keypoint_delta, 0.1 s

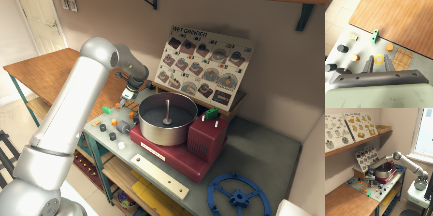R -218 587 819, -52 85 8, 16 0 99, 30. Base. Camera 1494, 0 60 80, 100 0 0

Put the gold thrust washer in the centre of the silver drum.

R505445496501500509498500490
